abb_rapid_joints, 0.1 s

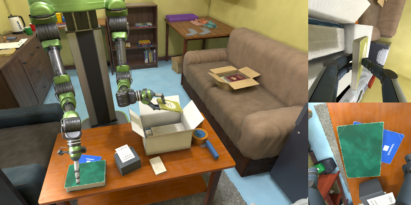R joints -2 33 63 -12 -57 -162, 730 -216 119, 0 0 -100, -97 23 0, 126, tips 0 -101 129, 12 100 130, -12 99 131. L joints -16 24 82 -96 -92 -106, 640 296 300, 18 80 -57, 13 56 82, 5, tips 0 11 143, 12 -11 145, -12 -11 145. Torso joints 460. Base. Camera 1460 -109 956, -75 32 -58, 40 92 -2
T_ROB_R: MoveAbsJ [-2.2,32.7,63.3,-11.9,-57.4,-161.5], vmax, fine, tool0;
T_ROB_R: g_MoveTo 126.1;
T_ROB_R: Set_thumb [0.0,-100.7,128.5];
T_ROB_R: Set_index [11.5,99.9,130.4];
T_ROB_R: Set_middle [-11.5,99.1,130.7];
T_ROB_L: MoveAbsJ [-15.7,24.3,81.6,-95.7,-91.6,-106.0], vmax, fine, tool0;
T_ROB_L: g_MoveTo 5.2;
T_ROB_L: Set_thumb [0.0,10.9,143.0];
T_ROB_L: Set_index [11.5,-11.5,144.9];
T_ROB_L: Set_middle [-11.5,-11.2,144.7];
Set_torso [459.6];
Set_base [0.0,0.0,0.0];

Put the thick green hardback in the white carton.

T_ROB_R: MoveAbsJ [-2.2,32.6,62.9,-12.0,-56.9,-161.3], vmax, fine, tool0;
T_ROB_R: Set_thumb [0.0,-100.8,128.5];
T_ROB_R: Set_index [11.5,100.2,130.1];
T_ROB_R: Set_middle [-11.5,99.6,129.8];
T_ROB_L: MoveAbsJ [-15.4,24.2,81.5,-95.1,-91.5,-105.8], vmax, fine, tool0;
T_ROB_L: g_MoveTo 0.0;
T_ROB_L: Set_thumb [0.0,-11.7,130.4];
T_ROB_L: Set_index [11.5,7.1,136.0];
T_ROB_L: Set_middle [-11.5,8.3,135.1];
Set_base [0.1,-0.1,0.0];
